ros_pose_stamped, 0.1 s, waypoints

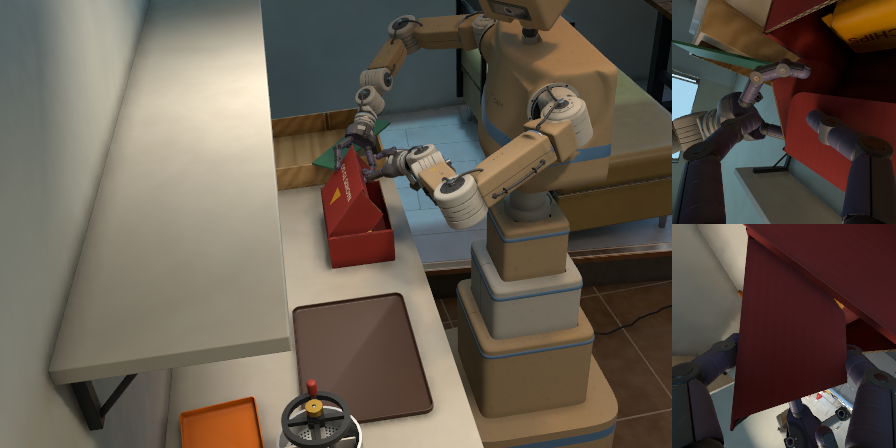R 465 -95 971, 37 81 -46, -80 2 -60, 70, tips 0 -44 146, 0 43 146. L 409 -67 1001, 46 -79 -40, 74 59 -32, 42, tips 0 29 146, 0 -29 147. Base. Camera 623 1707 2049, -5 -82 -57, -99 12 -9
right_pose: {position: {x: 0.4647, y: -0.0952, z: 0.9709}, orientation: {x: -0.693, y: 0.500, z: 0.101, w: 0.510}}
right_gripper: {position: 0.0698}
right_thumb: {thumb_x: 0.0000, thumb_y: -0.0436, thumb_z: 0.1462}
right_index: {index_x: 0.0000, index_y: 0.0428, index_z: 0.1464}
left_pose: {position: {x: 0.4089, y: -0.0675, z: 1.0009}, orientation: {x: 0.283, y: 0.787, z: -0.351, w: 0.420}}
left_gripper: {position: 0.0423}
left_thumb: {thumb_x: 0.0000, thumb_y: 0.0295, thumb_z: 0.1459}
left_index: {index_x: 0.0000, index_y: -0.0294, index_z: 0.1468}
base: {forward: 0.0000, left: 0.0000, turn_left: 0.000}

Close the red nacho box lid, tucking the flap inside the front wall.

right_pose: {position: {x: 0.4625, y: -0.0969, z: 0.9689}, orientation: {x: -0.697, y: 0.499, z: 0.104, w: 0.505}}
right_gripper: {position: 0.0727}
right_thumb: {thumb_x: 0.0000, thumb_y: -0.0447, thumb_z: 0.1462}
right_index: {index_x: 0.0000, index_y: 0.0453, index_z: 0.1463}
left_pose: {position: {x: 0.4049, y: -0.0670, z: 1.0049}, orientation: {x: 0.282, y: 0.788, z: -0.350, w: 0.421}}
left_gripper: {position: 0.0477}
left_thumb: {thumb_x: 0.0000, thumb_y: 0.0350, thumb_z: 0.1468}
left_index: {index_x: 0.0000, index_y: -0.0294, index_z: 0.1469}
